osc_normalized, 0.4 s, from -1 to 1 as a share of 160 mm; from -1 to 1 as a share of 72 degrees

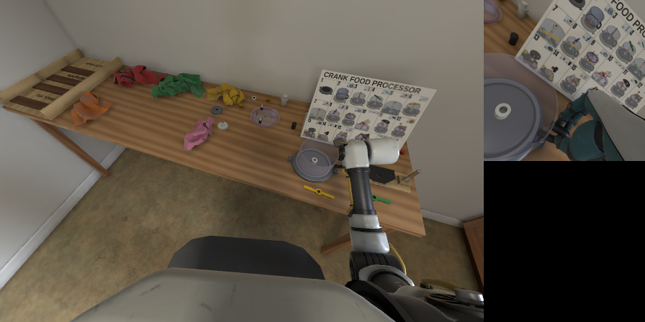R 504 -372 86, 0 0 -100, 96 -28 0, 7, tips 15 36 124, 24 58 125, 5 60 125, -10 43 56, -22 42 51. Base. Head 4 56. Camera 65 0 687, 56 4 -83, 7 -100 0

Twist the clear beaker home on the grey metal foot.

[0.022, -0.002, 0.004, 0.000, -0.005, 0.033, 1.00, -0.020, -0.118, 0.046, 0.012, 0.067, 0.027, -0.002, 0.074, 0.034, 0.000, 0.000, 0.000, -0.006, 0.005, -0.004, 0.000, 0.000, 0.000, 0.000, 0.000]
